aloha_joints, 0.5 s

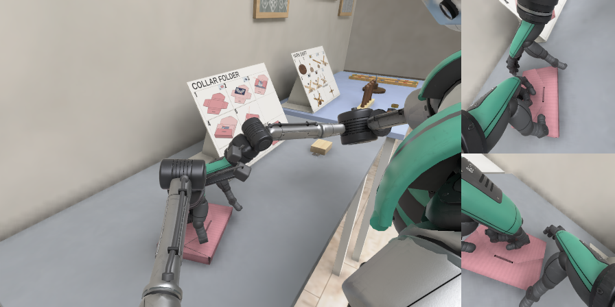R joints 61 31 -67 105 37 -67 57, 511 23 851, -6 20 -98, 96 27 0, 96, tips 15 -34 109, 21 127 109, 4 128 110, -13 129 106, -30 122 87. L joints 50 51 -53 116 62 -68 14, 459 106 854, -13 -1 -99, -74 66 10, 30, tips 16 -16 107, 16 -79 108, 6 -43 74, -10 -40 66, -21 -39 59. Torso joints 235. Base. Camera 134 456 1289, 51 -73 -46, -81 -58 1
[0.879, 0.884, -0.916, 2.021, 1.075, -1.182, 0.241, 0.31, 0.016, -0.016, 0.107, 0.016, -0.079, 0.108, 0.006, -0.043, 0.074, -0.010, -0.040, 0.066, -0.021, -0.039, 0.059, 1.059, 0.533, -1.175, 1.835, 0.654, -1.177, 0.991, 1.00, 0.015, -0.034, 0.109, 0.021, 0.127, 0.109, 0.004, 0.128, 0.110, -0.013, 0.129, 0.106, -0.030, 0.122, 0.087, 0.235, 0.000, 0.000, 0.000]

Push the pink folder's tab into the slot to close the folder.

[0.851, 1.156, -0.765, 2.222, 1.294, -1.196, 0.221, 0.32, 0.016, -0.016, 0.107, 0.016, -0.078, 0.107, 0.005, -0.043, 0.074, -0.010, -0.040, 0.066, -0.021, -0.039, 0.059, 1.112, 0.703, -1.089, 2.045, 0.800, -1.277, 0.989, 1.00, 0.015, -0.034, 0.109, 0.021, 0.127, 0.109, 0.004, 0.129, 0.110, -0.013, 0.129, 0.106, -0.030, 0.124, 0.085, 0.234, 0.000, 0.000, 0.000]
